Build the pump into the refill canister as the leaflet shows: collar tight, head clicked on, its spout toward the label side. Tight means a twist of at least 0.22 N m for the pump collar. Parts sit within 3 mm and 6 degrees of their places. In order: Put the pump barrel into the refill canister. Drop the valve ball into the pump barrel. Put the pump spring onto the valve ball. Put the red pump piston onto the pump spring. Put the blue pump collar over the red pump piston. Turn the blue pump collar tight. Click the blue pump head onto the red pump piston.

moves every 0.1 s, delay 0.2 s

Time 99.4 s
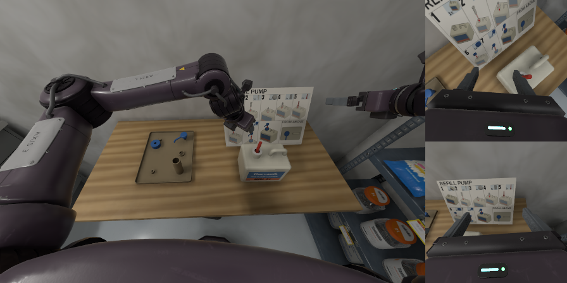C551 R607567346490557581599500511110e630533216 L529599351538583541573501431072e432545313

L457518521495501505500
L455518520495501505500
L454518518495501505500
L453518516495501505500
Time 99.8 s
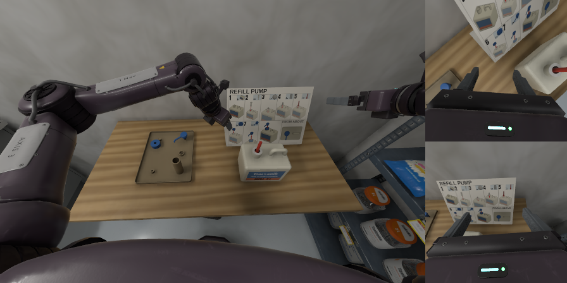C551 R607566346490557581599500511110e630533216 L511608362532589534571501430072e421547311

L453518514495501505500
L452518513495501505500
L451517511495501505500
L451518508495501506500
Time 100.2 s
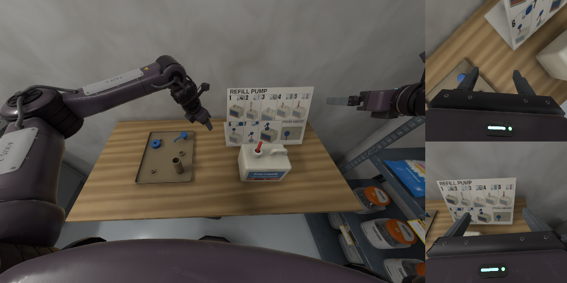C551 R607566346490557581599500511110e630533216 L491616370525593526570501429072e414549308

L451518506495501506500
L451517505495501505500
L450518503495501505500e495495498
L449518501495501505500e496491497
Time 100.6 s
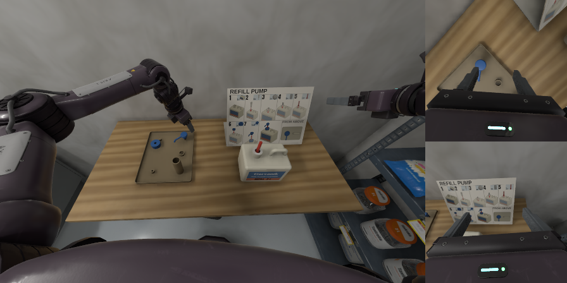C551 R607566346490557581599500511110e630533216 L469624374518597518569501427072e410550305

L449516500495501505500
L450516497495501505500
L450516496496501505500
L452519494495501505500
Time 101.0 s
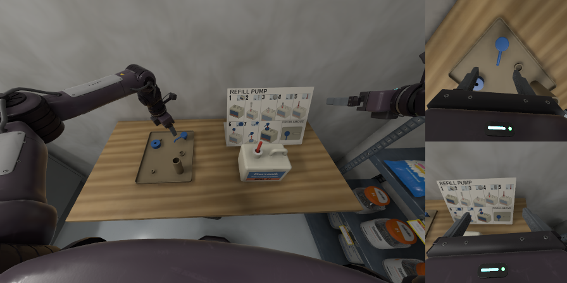C551 R607567346491557581599500511110e630533216 L447632375511599510567500426072e407548304

L456523493495501505500
L468524494496501505500
L483523496497501504500
L494516498498500502500
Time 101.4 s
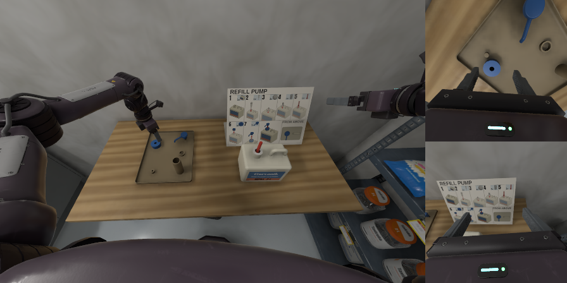C551 R607566346491557581599500511110e630533216 L427642373503600502566500425072e405550303

L498507498
hold
hold
hold
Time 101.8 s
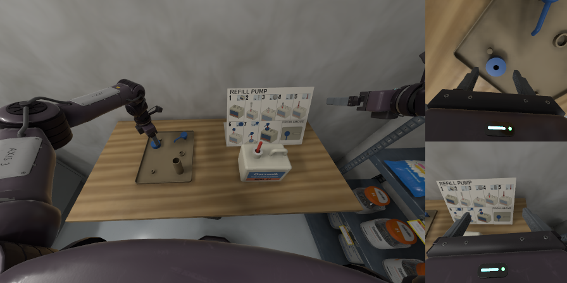C551 R607567346490557581599500511110e630533216 L424648372501600500566499425072e408553304

L500499499
hold
L502500499
hold
hold
